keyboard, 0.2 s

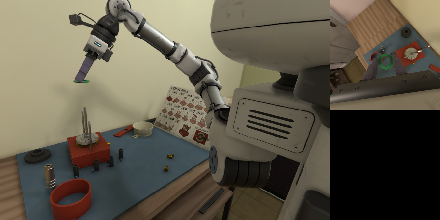R -249 72 508, -47 87 -17, -34 0 94, 41. Base. Camera 1362, 2 30 95, 100 -7 0

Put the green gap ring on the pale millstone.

> a7 f10 w15 x2
